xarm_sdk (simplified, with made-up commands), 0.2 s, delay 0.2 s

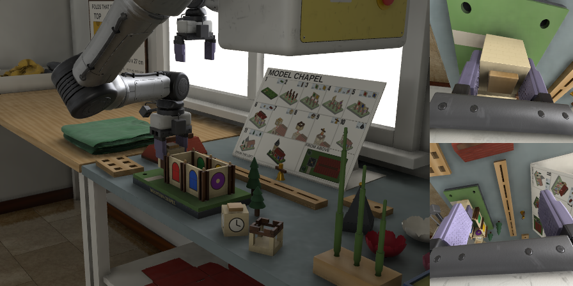R 640 -200 309, 0 0 -100, 0 -100 0, 94. L 470 -3 87, 0 1 -100, -2 -100 -1, 50. Base. Camera -630 703 459, 77 -59 -26, -61 -79 1
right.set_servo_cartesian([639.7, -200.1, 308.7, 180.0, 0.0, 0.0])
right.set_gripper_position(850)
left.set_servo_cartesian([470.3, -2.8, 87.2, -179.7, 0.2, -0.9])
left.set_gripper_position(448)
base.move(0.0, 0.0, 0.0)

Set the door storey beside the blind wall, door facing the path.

right.set_servo_cartesian([640.0, -199.8, 309.0, 180.0, 0.0, 0.0])
left.set_servo_cartesian([470.5, -2.9, 74.7, -179.7, 0.2, -0.9])
left.set_gripper_position(358)
base.move(0.1, 0.0, 0.0)
